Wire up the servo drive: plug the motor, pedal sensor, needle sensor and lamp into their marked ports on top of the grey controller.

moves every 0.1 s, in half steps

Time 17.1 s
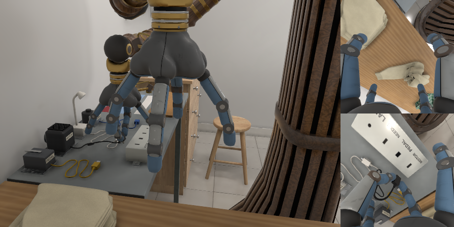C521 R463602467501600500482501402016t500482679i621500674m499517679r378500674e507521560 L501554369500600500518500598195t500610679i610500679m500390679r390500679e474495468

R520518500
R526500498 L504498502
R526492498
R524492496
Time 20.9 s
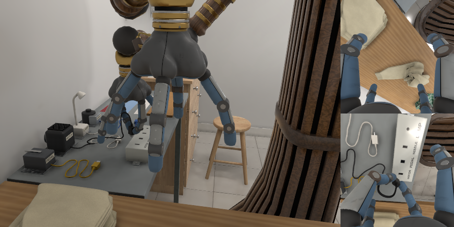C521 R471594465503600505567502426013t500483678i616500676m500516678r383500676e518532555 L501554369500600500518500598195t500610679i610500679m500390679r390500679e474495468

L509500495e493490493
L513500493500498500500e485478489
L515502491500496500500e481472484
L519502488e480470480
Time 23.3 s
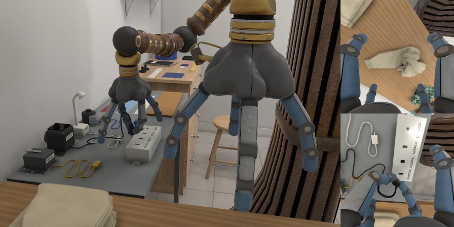C521 R471594465503600505567502426013t500483678i615500677m500516678r384500677e517532555 L529556350500600501516499599195t500610679i610500679m500390679r390500679e464423400

L513490493e521460468
L510492495498502500500e518466476
L507492495e516474481
L506494497500502500500e511482487
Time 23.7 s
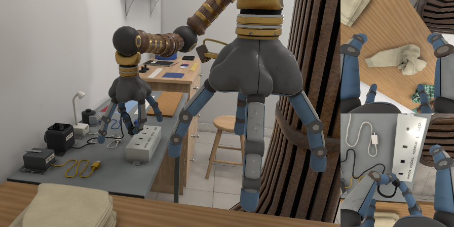C521 R471594465503600505567502426013t500483678i615500677m500516678r384500677e517531555 L531554348500600500517500598195t500610679i610500679m500390679r390500679e468415394

L504496498e507490493
L504498500e502496498
hold
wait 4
L504496502
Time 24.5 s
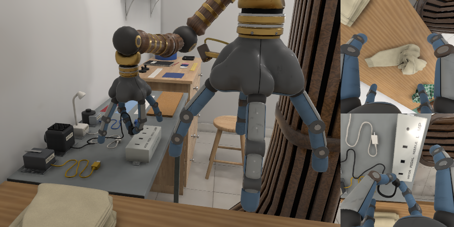C521 R471594465503600505567502426013t500483678i615500677m500516678r384500677e517532555 L531554348500600500518500598195t500610679i610500679m500390679r390500679e469413392

hold
L502498504
hold
Rt500527482m500459467
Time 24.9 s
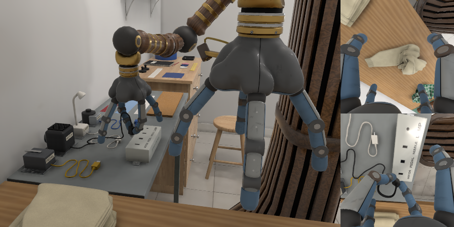C521 R471594465503600505567502426013t500483678i615500677m500516678r384500677e517532555 L531554349500600500518500598195t500610679i610500679m500390679r390500679e469413392

hold
R504498500500492500500
R506500501502482500500
R508502501502476498500
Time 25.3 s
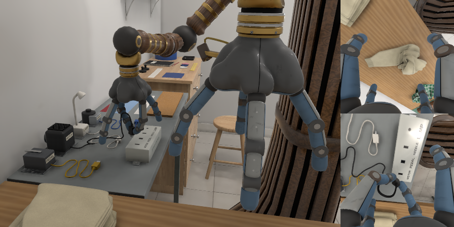C521 R472595465502600505572502430013t500483678i615500677m500516678r384500677e516531555 L531554349500600500518500598195t500610679i610500679m500390679r390500679e469413392

R508502501500470498500
R508502501500468498500
R508502501500468498500
R508502501500470498500
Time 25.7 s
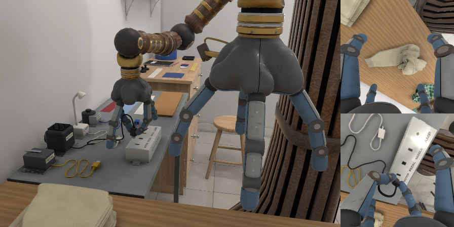C521 R473596465503600507586501450013t500483678i615500677m500516678r384500677e514529556 L531554349500600500518500598195t500610679i610500679m500390679r390500679e469413392

R508502501500470498500
R510502501502468498500
R508502503502468500500t500528481m500461469
R508502501500474500500
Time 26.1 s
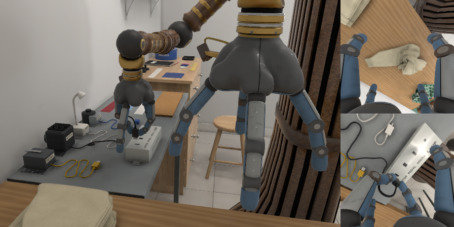C521 R474596465502600509596501472013t500483678i615500677m500516678r384500677e512527556 L531554349500600500518500598195t500610679i610500679m500390679r390500679e469413392

R508502501500480498500
R504500502500488498500
R502498502500496500500
hold
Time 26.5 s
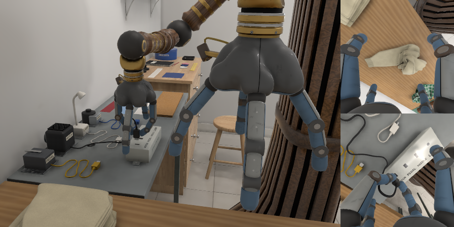C521 R475597465502600509598500482013t500483678i615500677m500516678r384500677e511526557 L531554349500600500518500598195t500610679i610500679m500390679r390500679e469413392

hold
R504510502502500500500
R504520504504498500500
R504520504
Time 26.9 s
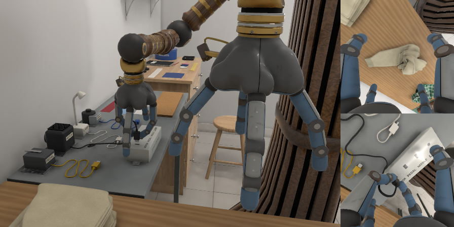C521 R475599466502599511598500483013t500483678i615500677m500516678r384500677e511526556 L531554349500600500518500598195t500610679i610500679m500390679r390500679e469413392

R504514502502500502500
R504512502
R504512502
R502512502
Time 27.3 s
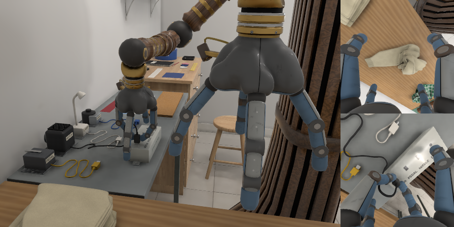C521 R475602466501599512598501482013t500483678i615500677m500516678r384500677e512527555 L531554349500600500518500598195t500610679i610500679m500390679r390500679e469413392

R502516500
R504520500
R504520500
R504520500
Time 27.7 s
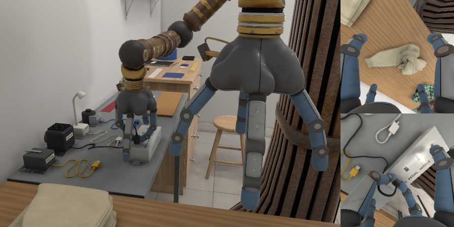C521 R475603466501599511598501482012t500483678i615500677m501515677r384500677e512527555 L531554349500600500518500598195t500610679i610500679m500390679r390500679e469413393

hold
L502498500
hold
hold
R504504502
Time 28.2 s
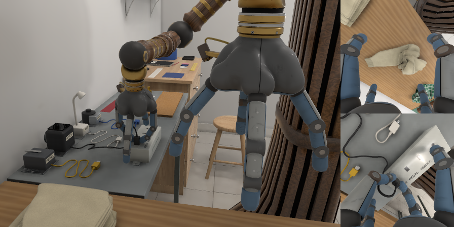C521 R475604466501599512598501482013t500483678i615500677m500515677r384500677e512527555 L531554348500600500518500598195t500610679i610500679m500390679r390500679e469413392

R504496502
R504496502
R504494502
hold
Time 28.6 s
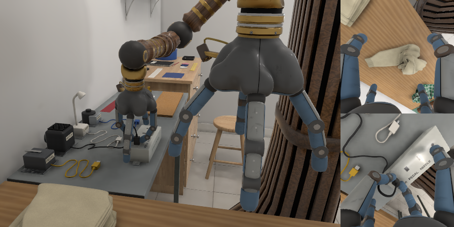C521 R475603466501599512598501483013t500483678i615500677m500515677r384500677e512527555 L531554348500600500518500598195t500610679i610500679m500390679r390500679e469413392

hold
R504498502
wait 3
R502498502
hold
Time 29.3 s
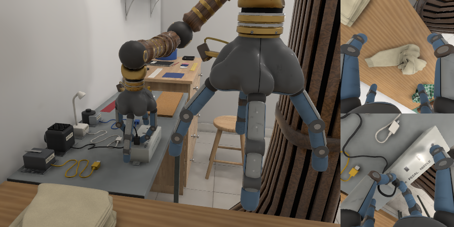C521 R475604466501599511598501483013t500483678i615500677m500515677r384500677e512527555 L531554348500600500518500598195t500610679i610500679m500390679r390500679e469413392

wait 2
Rt500528481i501500499m500462471
Rt500519487i509500495m500473481r491500495
Rt500504496i520500488m500493495r478500487
Rt500495500i527500483m500506501r478500486
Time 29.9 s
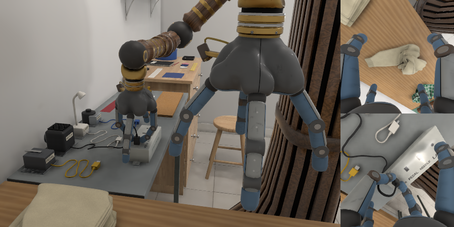C521 R475604466501599512598501483015t500481678i629500670m500516677r370500669e512527555 L531554348500600500518500598195t500610679i610500679m500390679r390500679e469413392

Rt500494501m500508502r484500489
Rt500495501i512500491m501508502r488500490
R504494500
R504476502t500500501i502500498m500501500r495500496
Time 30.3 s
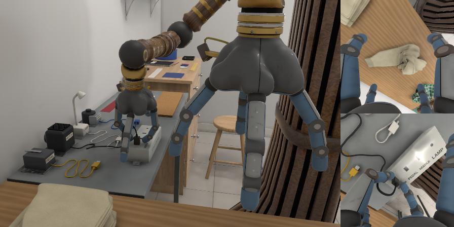C521 R475602466501599512598501483029t500476679i645500658m500524679r355500658e512527555 L531554348500600500518500598195t500610679i610500679m500390679r390500679e469413392

R504452502t500501500
R502422504
R493410493498500500500
R468440453496500500500
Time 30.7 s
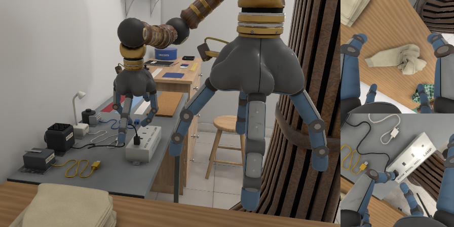C521 R474587464501600510598501482027t500477679i646500658m500524679r354500657e509524557 L531554349500600500518500598195t500610679i610500679m500390679r390500679e469413392

R445486419494498499500
R424532425492498499500
R410562448490500501500
R410574470490500503500
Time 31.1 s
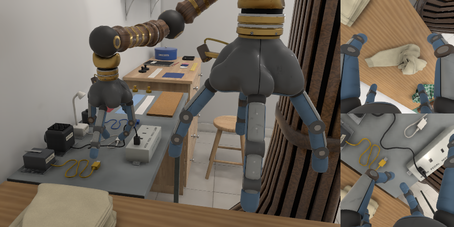C521 R456595449502600505599499483027t500477679i646500658m500524679r354500657e503516540 L531554348500600500518500598195t500610679i610500679m500390679r390500679e469413392

R419570485490500505500
R440552493491500505500
R462532495493500505500
R482516498
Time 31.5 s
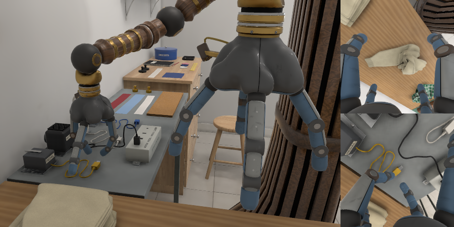C521 R444606446501600501599499484027t500477679i646500658m500524679r354500657e502513530 L531554348500600500518500598195t500610679i610500679m500390679r390500679e469413392

hold
hold
R504500502
R502512502
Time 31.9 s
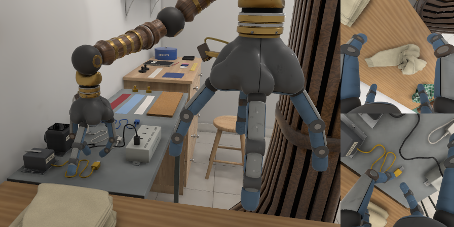C521 R444606446500600500599500484027t500477679i646500658m500524679r354500657e502513531 L531554348500600500518500598195t500610679i610500679m500390679r390500679e469413392

R500526502
R502538502
R502542502
R502534502
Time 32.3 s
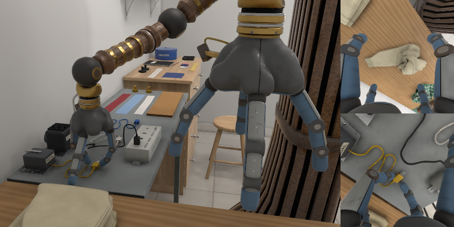C521 R443615446500600500599500484027t500477679i646500658m500524679r354500657e504514527 L531554348500600500518500598195t500610679i610500679m500390679r390500679e469413392

R504520502
R504508504
hold
hold
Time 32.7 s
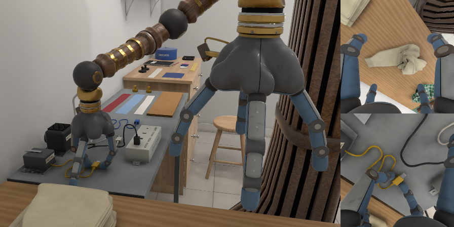C521 R444617446500600500599500484027t500477679i646500658m499524679r354500657e505515526 L531554348500600500518500598195t500610679i610500679m500390679r390500679e469413392

Rt500504500m500495500
hold
Rt500504500
Rt500504500m500495500
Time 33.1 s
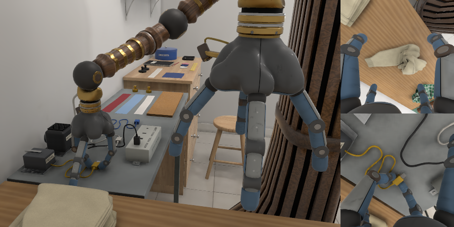C521 R444617446500600500599500484019t500481679i646500658m500519679r354500657e505515526 L531554348500600500518500598195t500610679i610500679m500390679r390500679e469413392

Rt500505500m500495500
Rt500501499m500497498
Rt500504497i495500504m500493496r505500504
Ri493500506m501493495r508500506
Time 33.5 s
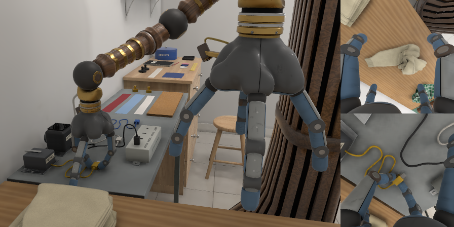C521 R443617447500600500599500484016t500482679i643500660m500518679r357500660e505515526 L531554348500600500518500598195t500610679i610500679m500390679r390500679e469413392

R502490500t500506497i492500506m501492496r508500506
R504472500i492500506r508500506
R508442505498502500500i492500506m500493497r507500505e486490527
R517414510498510500500i492500505r508500505e482492545
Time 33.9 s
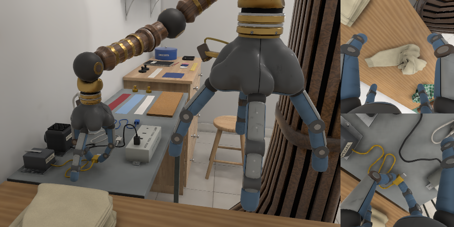C521 R444608447499600499598500482016t500483678i634500667m500518679r366500667e503515530 L531554348500600500518500598195t500610679i610500679m500390679r390500679e469413392

R536408519500522500500t500505498i492500505r508500505e491504555
R564424530500538498500i492500505r506500504
R581434537500550498500i493500504r505500503
R593432542502560498500i494500504r505500503
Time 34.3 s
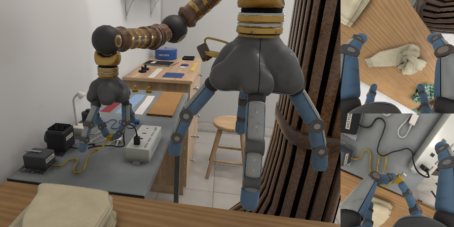C521 R458591453498600499588501452016t500483679i624500673m500518679r374500671e506521546 L531554349500600500518500598195t500610679i610500679m500390679r390500679e469413392

R602430547502564498500i496500502r505500503
R606430550502566498500
R604436551502568496500e557550531
R593462555502570496500e547536538
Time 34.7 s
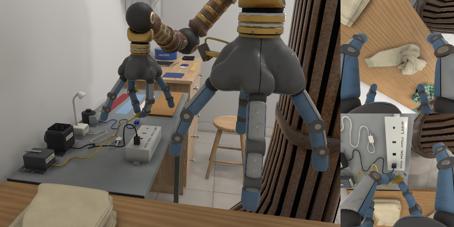C521 R481577464498600499552500415016t500483679i621500674m500518679r378500674e519534557 L531554348500600500518500598195t500610679i610500679m500390679r390500679e469413392

R581498557502572496500e538524552
R563546560502572496500e532514565
R545584562502568496500e527506575
R531598559502560496500e535510561
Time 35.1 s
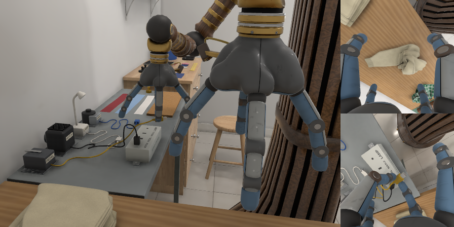C521 R493589477499600500502500400016t500483679i621500674m500518679r378500674e529538571 L531554349500600500518500598195t500610679i610500679m500390679r390500679e469413392

R522592548500548498500e551524537
R516572528500530498500
R509550513502512498500m498493496r501500501
R504524504
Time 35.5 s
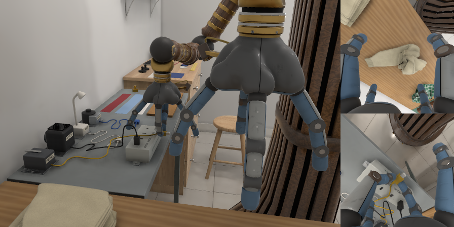C521 R495604482500600501482501402015t500483679i621500674m500518678r378500674e538543577 L531554348500600500518500598195t500610679i610500679m500390679r390500679e469413392

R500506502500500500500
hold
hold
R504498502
